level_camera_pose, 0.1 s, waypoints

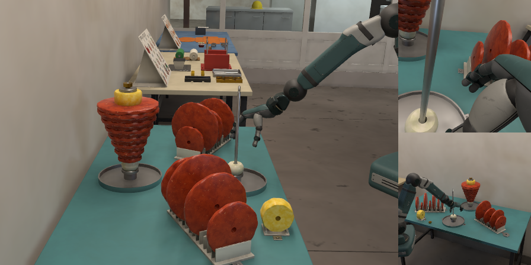R 164 518 1505, -32 91 -26, -70 -4 71, 80, tips 15 -1 124, 21 94 126, 4 94 126. Base. Camera 665, 1 31 95, 100 -2 0
R541629626468591474430496571080t500500500i500500500m500500500 B500500500

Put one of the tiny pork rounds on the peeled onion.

R529613646475596487424489564086t500497500i500503500m500503500 B500500499
